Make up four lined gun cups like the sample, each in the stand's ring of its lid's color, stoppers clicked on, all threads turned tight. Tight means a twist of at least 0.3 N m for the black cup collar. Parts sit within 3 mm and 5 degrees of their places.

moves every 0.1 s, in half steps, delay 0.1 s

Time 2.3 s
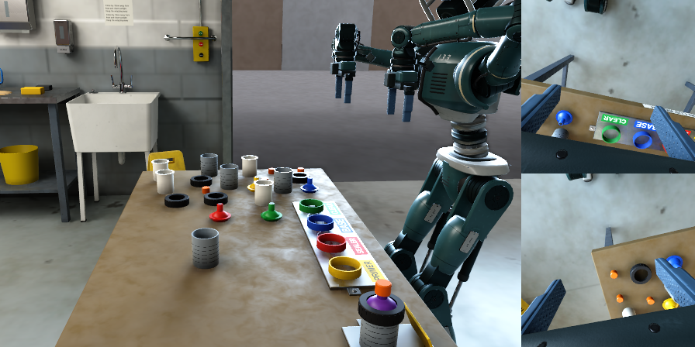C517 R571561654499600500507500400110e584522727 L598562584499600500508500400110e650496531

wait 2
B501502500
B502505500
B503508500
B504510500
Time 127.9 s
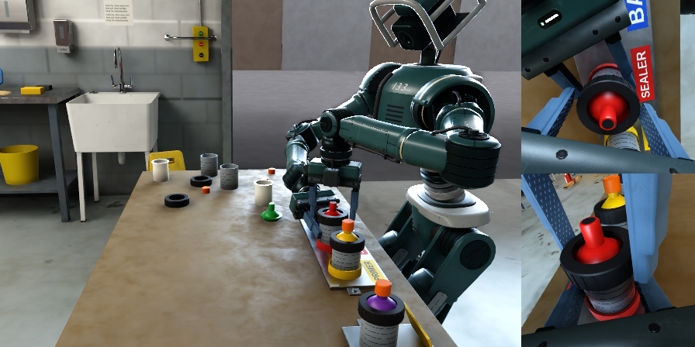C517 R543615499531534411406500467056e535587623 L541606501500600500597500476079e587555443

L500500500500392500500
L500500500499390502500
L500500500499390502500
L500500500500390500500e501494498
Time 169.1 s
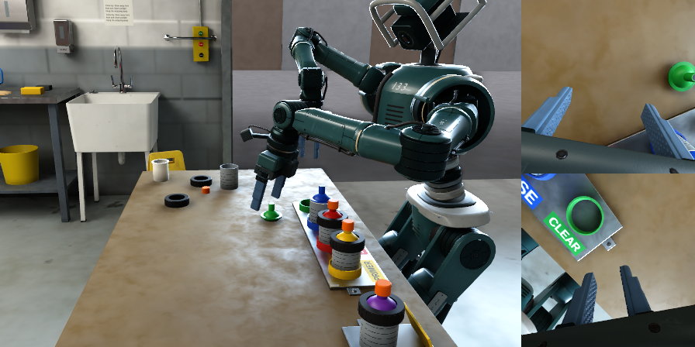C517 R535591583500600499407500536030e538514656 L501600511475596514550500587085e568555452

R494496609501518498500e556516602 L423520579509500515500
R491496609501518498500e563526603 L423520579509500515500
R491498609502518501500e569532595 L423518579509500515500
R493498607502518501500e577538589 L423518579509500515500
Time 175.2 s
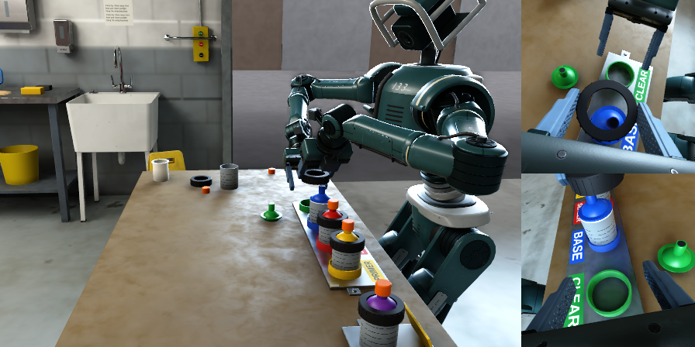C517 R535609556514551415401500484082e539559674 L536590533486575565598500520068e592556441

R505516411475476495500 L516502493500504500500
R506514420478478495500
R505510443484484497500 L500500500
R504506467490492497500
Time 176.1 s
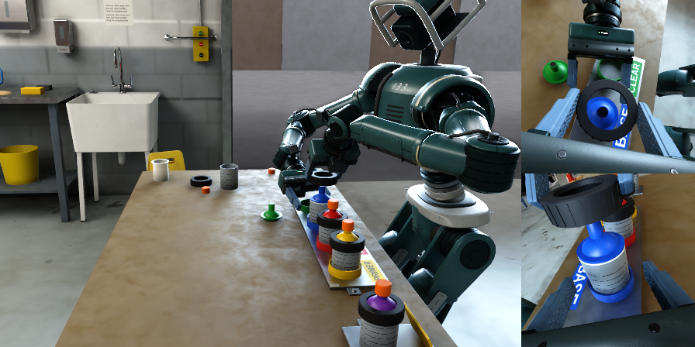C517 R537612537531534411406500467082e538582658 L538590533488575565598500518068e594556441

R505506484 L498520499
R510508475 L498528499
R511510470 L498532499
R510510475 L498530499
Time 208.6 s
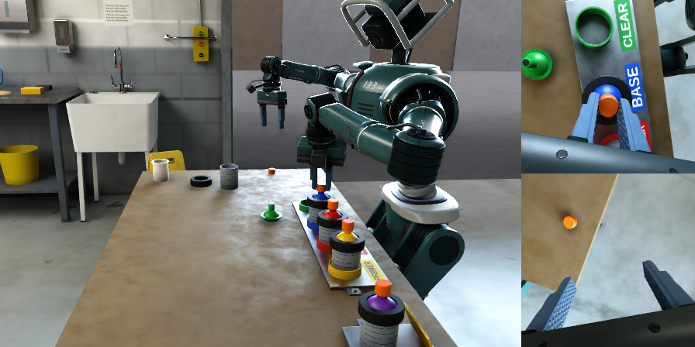C517 R512589677503600497436504576082e576549714 L538598531508596528596500471023e566555450

L498492499
L500486500
L500488500
hold
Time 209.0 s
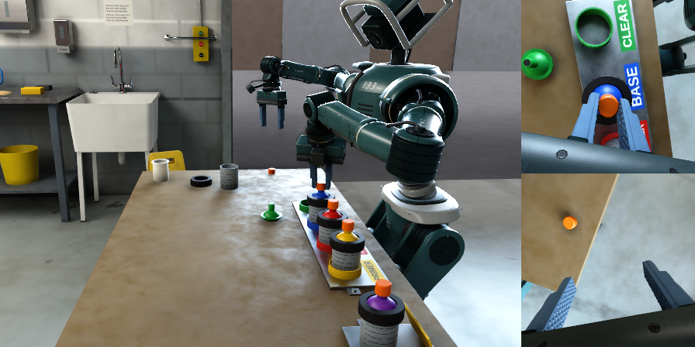C517 R512589677503600497436504577082e576549714 L538596531508596528596500471023e566554450

hold
hold
L500506500
L500512500500500500516
L500510500
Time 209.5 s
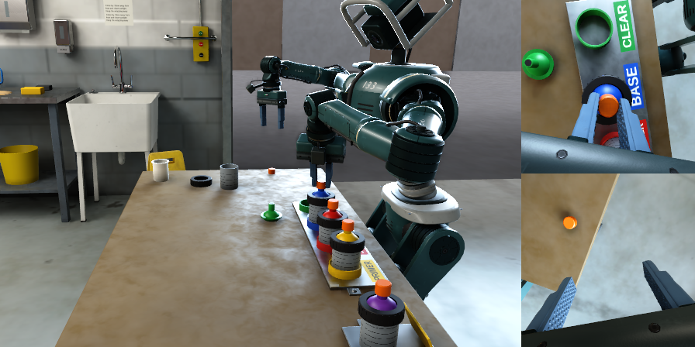C517 R512589677503600497436504576082e576549714 L538596531508596528596500471023e566554450

hold
hold
R498500499500500500487 L500498500
R488502496502500504500 L500486500
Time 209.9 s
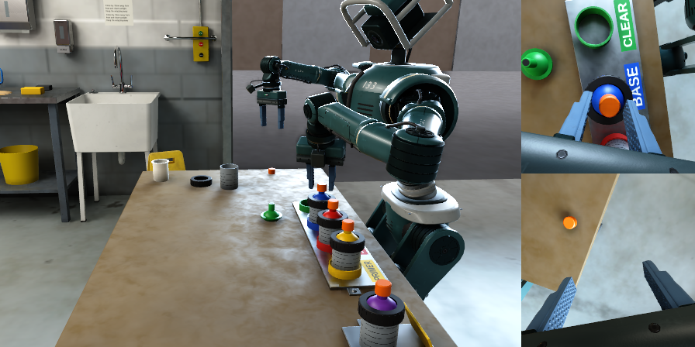C517 R512589677503600497436504576082e576549714 L538597531508596528596500471039e566555450

R475504490504502508500 L497474503500500500534
R454508478502502507500 L487468513497500500500
R434512467498504506500 L476470529496500502500
R418516459494506508500 L456486554496500502500
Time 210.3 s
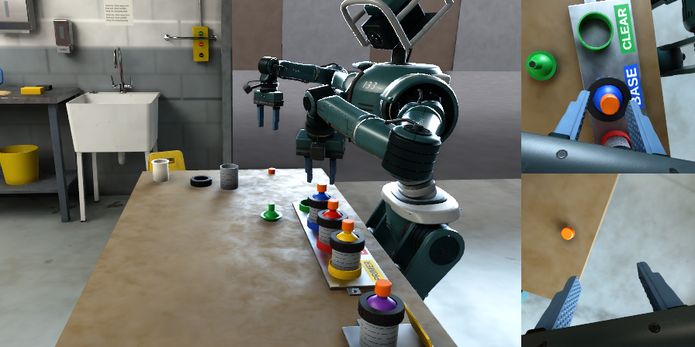C517 R506589674499600499436500577069e571547713 L537592533508596527596500471049e563554451

R410516455492504509500 L442504574496500502500
R406516454492504509500 L435514586496500502500
R406516454492506509500e427474466 L435516586496500502500e406502581
R405514451493506512500e431474462 L435516586496500502500
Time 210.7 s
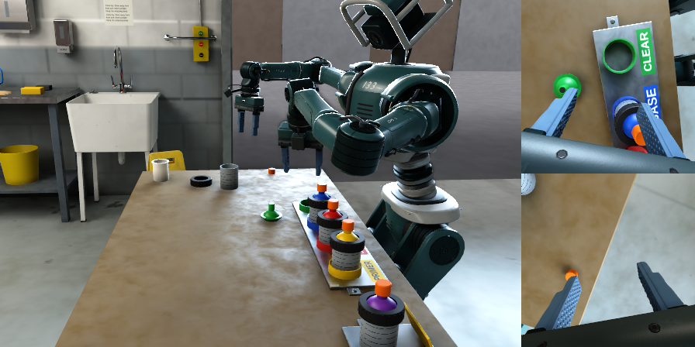C517 R487593665493600494439501579069e555540708 L525592548507597524596500471073e541555464

R405514451493506512500 L432516587496500502500
R406516454494506511500 L432518587496500502500
R404516453494504511500 L432518587495500503500
R404514453492504509500 L435516586495500503500
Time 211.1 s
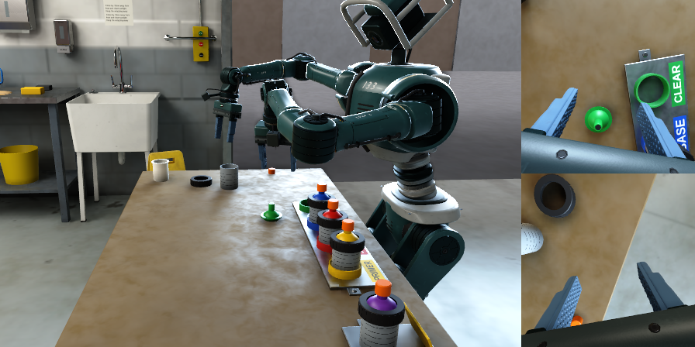C517 R466597654486598490443500582069e539536699 L511596567507598520596499471073e525555485

R406514454492506509500 L434516588496500502500
R406516454493506512500 L432518587496500502500
R404516453493506512500 L432518587496500505500
R404514453494506511500 L432516587496500505500
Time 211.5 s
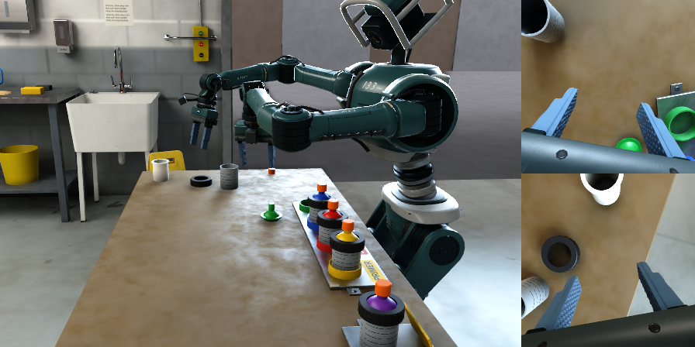C517 R446600644478597485445500584069e525539686 L496599586506599516596499471073e516555507

R406514454494504511500 L432516587496500502500
R412514459494504511500 L436516579496500502500
R423512465495504509500 L443516570497500503500
R446508474498504506500 L458512551497500503500
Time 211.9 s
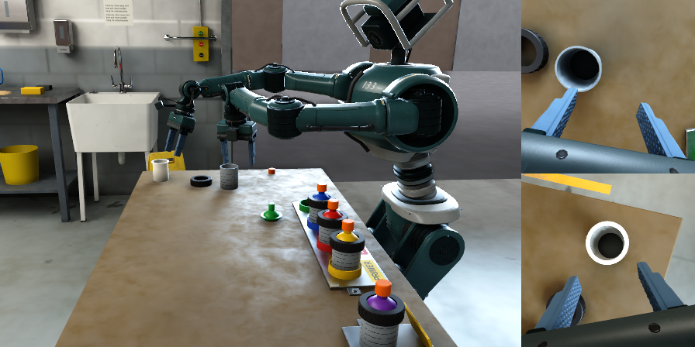C517 R425604634471594482448501586069e513545667 L482603604505599512596499471073e515553533

R469504485499502504500 L475508531
R484500495 L487502513
L495500503
hold
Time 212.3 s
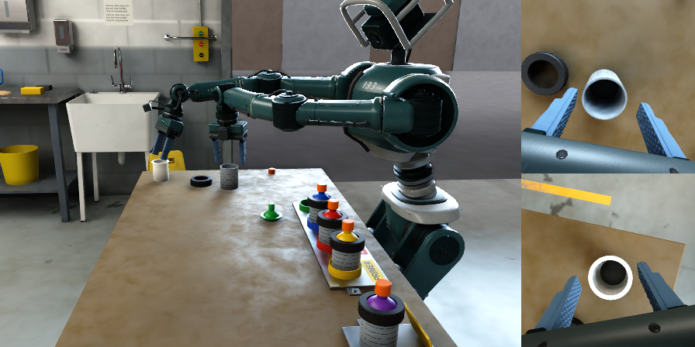C517 R417605630468593481450500586069e509549655 L476604612504599510596499471073e519552547

hold
hold
hold
R502500501
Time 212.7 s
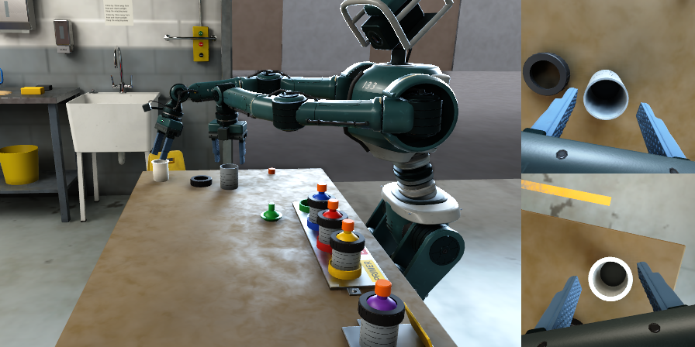C517 R417605630468593481450500586069e509549654 L475604612503599511596500471073e519552547

R503500500
hold
hold
L498510499
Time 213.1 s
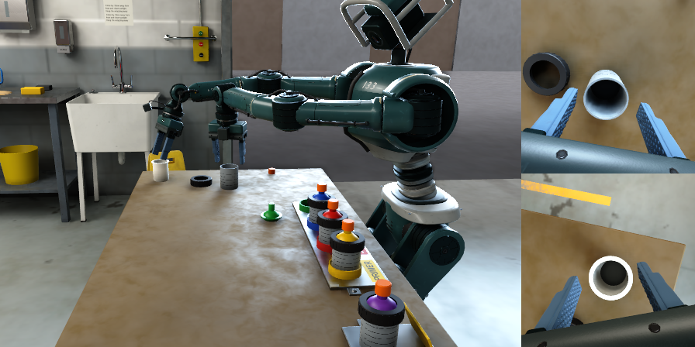C517 R417605630468593481450500586069e509548655 L475604612503599511596500471073e519552547

L497522500
R500500500 L499534502499500502500
L499542502
L499536502
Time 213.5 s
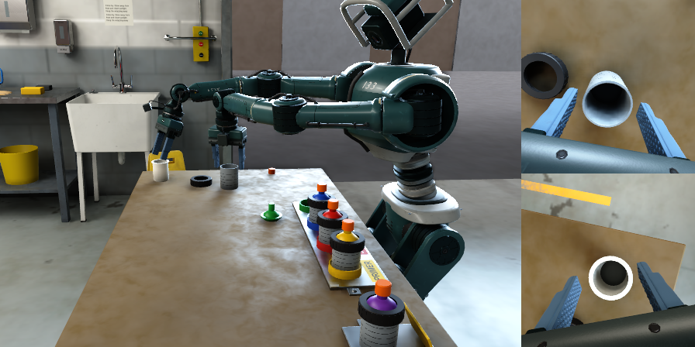C517 R417605630468593481450500586069e509548655 L475610612503599510596500471073e519555548

L499526502
L499512502
hold
hold
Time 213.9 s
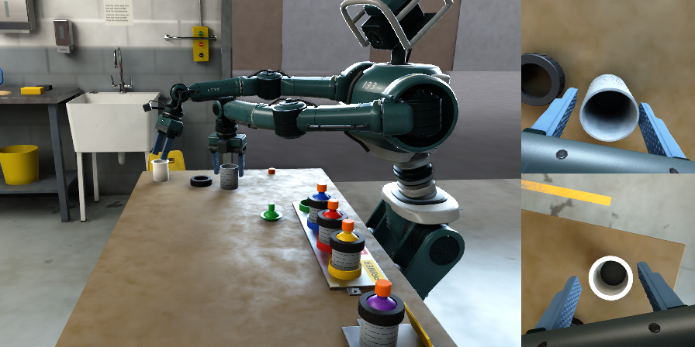C517 R417605630468593481450500586069e509548655 L475615612503599510596500471073e520558548

L500500500500500500460
L500500500500498500460
L500500500500500500460
L500500500500500500460
L500500500500500500490
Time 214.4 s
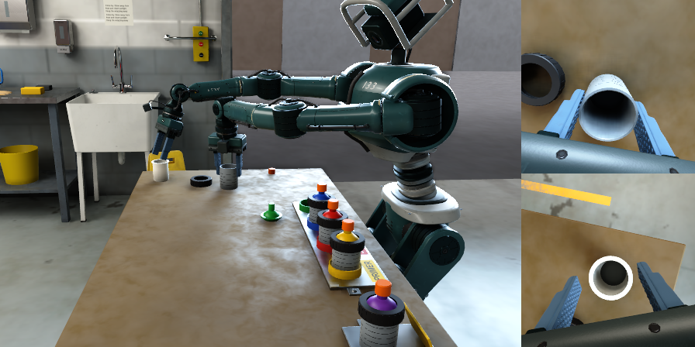C517 R417605630468593481450500586069e509548655 L475615612503599510596500471057e520558548

L500500500500500500490
L500500500500500500490
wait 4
L500488500
L504476498
L520470482
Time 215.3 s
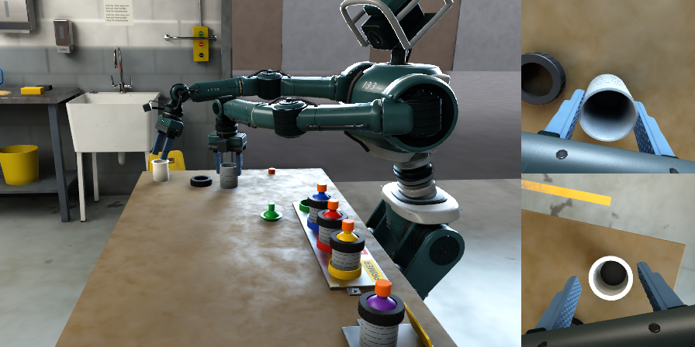C517 R417605630468593481450500586069e509548655 L475612612503599510596500471057e519556548

L537470463
L557476443
L571484432
L579490425
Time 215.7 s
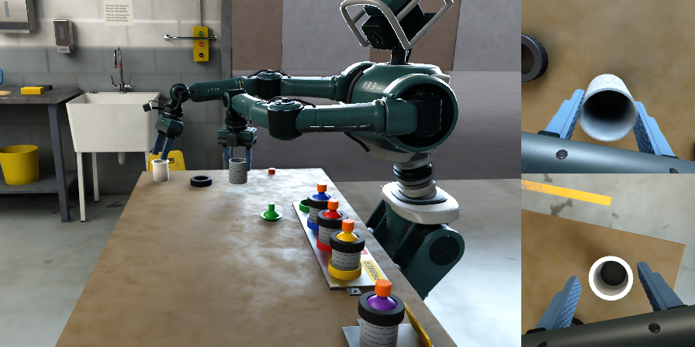C517 R417605630468593481450500586069e509548655 L485607603502599510596501471057e516555534

L582492422
L583494423
L583494423
L583494423
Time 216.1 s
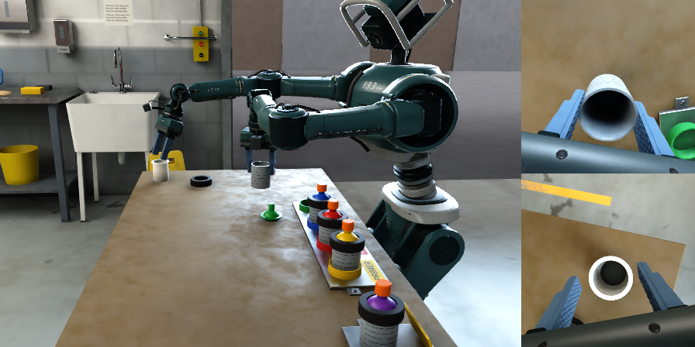C517 R417605630468593481450500586069e509548655 L505605585502599510596501471057e517556506

L583494423
L582494425
L579494425
L575496430
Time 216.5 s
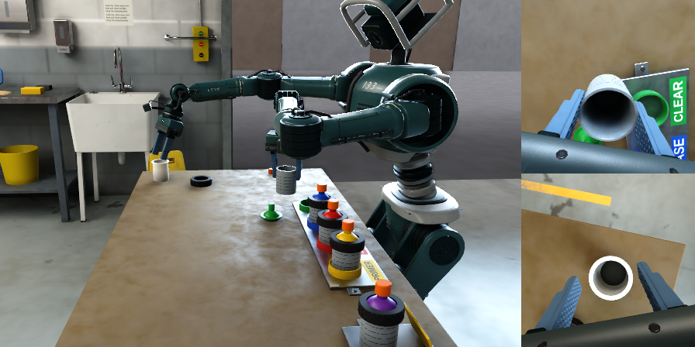C517 R417605630468593481450500586069e509548655 L523604568503599510596500471057e523556489

L570496436
L551496454
L530498473
L513500487
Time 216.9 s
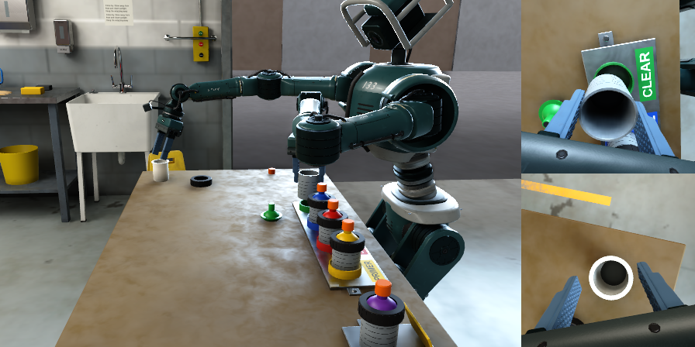C517 R418605630468593481450500586069e509548655 L534603558503599510596500471057e528556479

L504500495500500500500
L500500500
hold
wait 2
R500508500 L502502510500500500508
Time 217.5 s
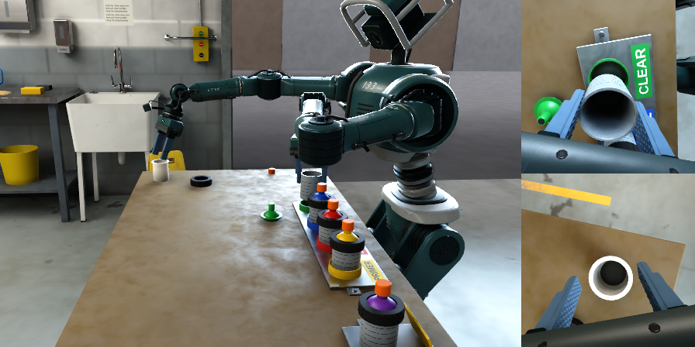C517 R417605630468593481450500586069e509548655 L535603558503599510596500471057e529556478

R500518500 L506506518
R500522503499502502500 L506512518
R500518503500502503497 L503518513
R500510500 L502526507500500500508
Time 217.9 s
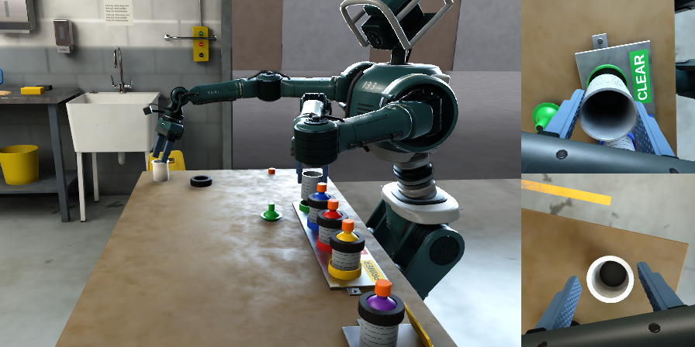C517 R417608630467593481450500587069e509550656 L536605560503599510596500471057e527557481

R500504500500500500497 L502532501
L500530500
R500500500500500500497 L500524500500500500516
L500514500
